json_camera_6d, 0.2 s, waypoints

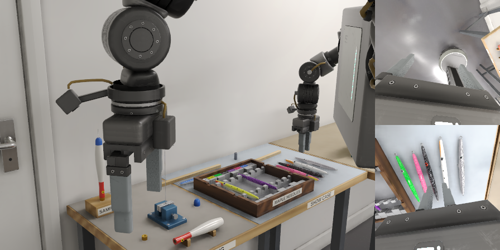R 439 87 1546, 1 97 25, 75 -17 64, 23. L -62 99 539, 0 97 26, 22 -25 94, 110. Camera 571, 0 -97 -26
{"right": {"position": [0.439, 0.087, 1.546], "rotation": [-0.661, -0.187, 0.727, 0.750, -0.172, 0.638], "gripper": 0.023}, "left": {"position": [-0.062, 0.099, 0.539], "rotation": [-0.975, -0.054, 0.214, 0.221, -0.251, 0.942], "gripper": 0.110}}

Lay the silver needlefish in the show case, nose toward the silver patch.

{"right": {"position": [0.485, 0.084, 1.584], "rotation": [-0.661, -0.189, 0.726, 0.750, -0.176, 0.638], "gripper": 0.023}, "left": {"position": [-0.062, 0.099, 0.539], "rotation": [-0.975, -0.054, 0.213, 0.220, -0.251, 0.943], "gripper": 0.110}}
